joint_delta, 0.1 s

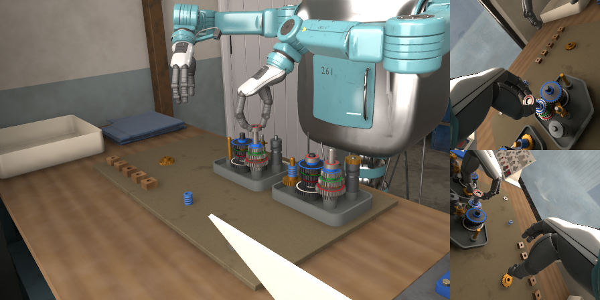R joints 101 66 -84 116 86 -60 13, 496 -230 1014, 1 0 -100, 77 64 0, 71, tips 15 3 124, 24 89 126, 6 90 126. L joints 95 18 -89 118 50 -87 82, 446 -18 962, 0 0 -100, -95 31 0, 21, tips 15 -28 124, 24 -64 125, 6 -65 125. Torso joints 271. Base. Camera 1048 652 1227, -57 -75 -34, -78 62 -6

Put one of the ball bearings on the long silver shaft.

R500500500500500500500501t500500500i500500500m500500500 L493500494499490504502485t501480493i499508497m500510496 B500500500
